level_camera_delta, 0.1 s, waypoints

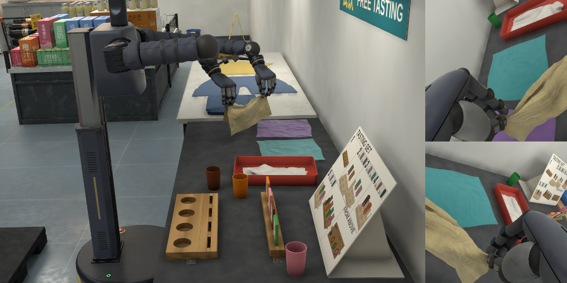R 49 597 2089, 6 100 -8, 71 -9 -70, 0, tips 15 43 122, 21 54 126, 4 56 123, -13 51 122, -28 52 110. L 207 598 2204, 5 100 -7, -45 8 89, 0, tips 15 -37 123, 23 -49 125, 4 -49 124, -12 -47 122, -28 -49 109. Base. Camera 785, -1 35 94, 100 4 0

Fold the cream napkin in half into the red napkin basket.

R500500500500499500500t501509496i499490496m500500500r500501500l500500500 L500500500t501489496i496511495m500501500r500500500l500500500 B511500478
